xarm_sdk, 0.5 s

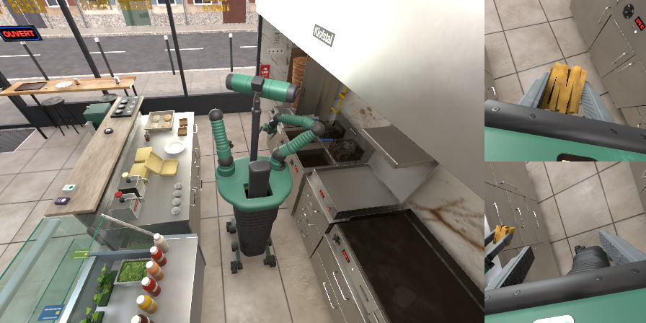R 361 -158 388, 35 26 -90, -9 -95 -31, 110. L 466 132 242, 53 -36 -77, -55 -84 1, 52. Base. Camera -986 243 1435, 71 -11 -69, -16 -99 0
right.set_servo_cartesian([361.3, -158.5, 387.7, -161.3, -18.0, -11.6])
right.set_gripper_position(850)
left.set_servo_cartesian([466.1, 132.0, 241.9, 179.3, -39.8, -32.8])
left.set_gripper_position(402)
base.move(0.0, 0.0, 0.0)

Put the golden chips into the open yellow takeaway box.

right.set_servo_cartesian([362.0, -158.7, 387.5, -161.3, -18.0, -11.6])
left.set_servo_cartesian([466.4, 131.5, 242.0, 179.3, -39.8, -32.8])
left.set_gripper_position(368)
base.move(90.1, 3.8, 16.9)
